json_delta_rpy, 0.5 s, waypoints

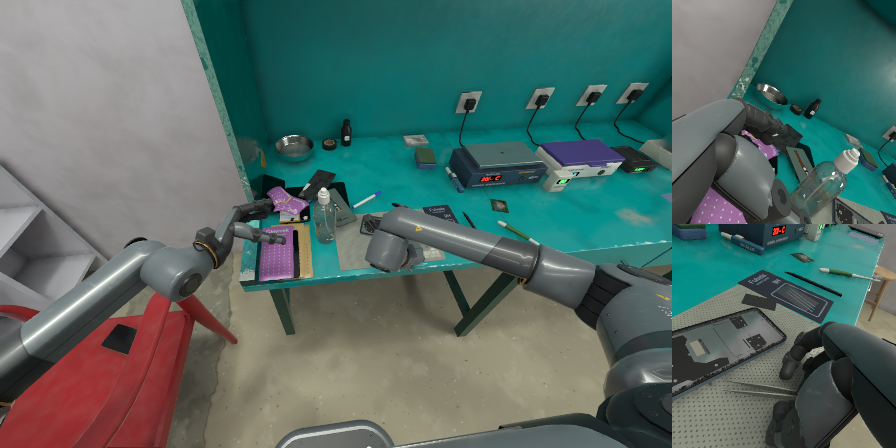R 535 -225 1, 36 11 -93, 19 -98 -4, 11, tips 18 27 107, 26 66 109, 6 44 74, -13 40 66. L 552 84 165, 28 -89 -37, -95 -30 0, 96, tips 16 11 122, 29 -105 124, 6 -105 124, -18 -105 121. Camera 128 -9 619, 66 -8 -75, -12 -99 0

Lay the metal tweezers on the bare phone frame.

{"right": {"position": {"x": 0.1, "y": -0.1, "z": -0.3}, "grip": 0.03, "thumb": {"thumb_x": 0.0, "thumb_y": 5.0, "thumb_z": 0.0}, "index": {"index_x": -0.3, "index_y": -8.3, "index_z": 0.0}, "middle": {"middle_x": 0.0, "middle_y": 0.0, "middle_z": -0.1}, "ring": {"ring_x": 0.1, "ring_y": 0.0, "ring_z": -0.1}}, "left": {"position": {"x": 0.2, "y": -0.1, "z": -0.1}, "thumb": {"thumb_x": 0.2, "thumb_y": -0.7, "thumb_z": 0.0}, "index": {"index_x": -0.5, "index_y": 0.7, "index_z": -0.1}, "middle": {"middle_x": 0.0, "middle_y": 0.1, "middle_z": -0.1}, "ring": {"ring_x": -0.3, "ring_y": 0.8, "ring_z": 0.0}}}
